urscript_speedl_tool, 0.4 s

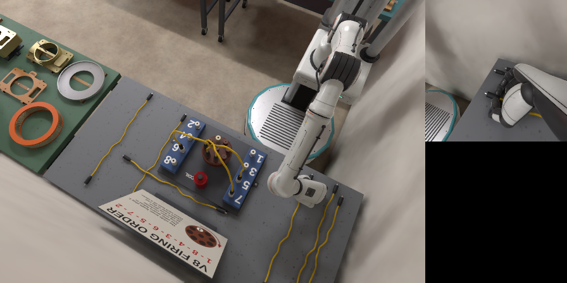R 419 1132 256, 20 90 40, 89 0 -45, 0, tips 25 50 153, 26 81 155, 9 62 95, -14 57 85, -30 57 77. Base. Camera 1129, -1 93 37, 100 1 0

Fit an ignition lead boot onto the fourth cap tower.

speedl(in_tool([0.016, -0.002, -0.035, 0.00, 0.00, 0.05]), a=5)
rq_move(255)
set_thumb([0.000, 0.000, 0.000])
set_index([-0.002, -0.001, 0.003])
set_middle([0.000, 0.003, -0.008])
set_ring([-0.002, 0.002, -0.008])
set_little([-0.001, 0.002, -0.006])
set_base([0.000, 0.000, 0.000])
